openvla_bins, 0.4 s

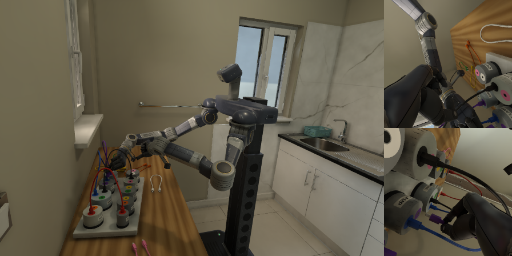R -436 218 1103, -72 48 -50, 66 25 -71, 0, tips 15 36 125, 17 50 125, 7 45 63, -10 43 56, -22 42 51. L -279 148 1135, -86 39 33, -24 26 -94, 15, tips 17 -25 107, 17 -68 108, 7 -44 74, -10 -40 66, -21 -39 59. Base. Camera 1504, 6 -96 -26

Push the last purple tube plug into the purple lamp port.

121 133 122 128 128 129 0 128 129 127 128 128 127 128 128 128 128 128 128 128 128 128 128 134 129 128 140 140 43 128 128 128 128 128 128 128 128 128 128 128 128 128 128 128 128 128 128
